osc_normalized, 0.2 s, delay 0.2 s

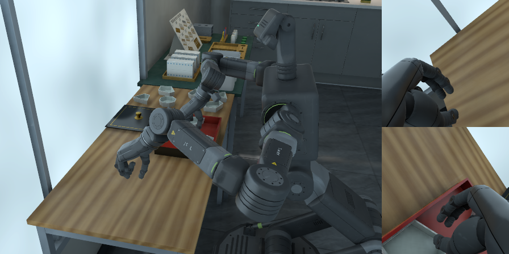R 373 -20 103, -13 -7 -99, 91 39 -15, 18, tips 15 30 124, 24 63 125, 6 64 125, -10 40 61, -22 40 54. L 466 374 165, 0 0 -100, -100 0 0, 23, tips 16 -28 125, 24 -66 125, 6 -66 125, -10 -41 66, -21 -39 59. Base. Camera 146 1173 797, 17 -86 -49, -98 -21 2

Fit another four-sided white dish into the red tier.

[0.177, -0.232, 0.019, 0.019, -0.051, -0.043, 0.61, 0.000, 0.000, 0.000, 0.000, 0.000, 0.000, 0.000, 0.000, 0.000, 0.000, 0.000, 0.007, 0.001, -0.003, 0.007, 0.000, -0.003, 0.001, 0.000, 0.000, 0.000, 0.53, 0.000, 0.000, 0.000, 0.000, 0.000, 0.000, 0.000, 0.000, 0.000, 0.000, 0.000, 0.000, 0.000, 0.000, 0.000, 0.000, 0.000, 0.000]
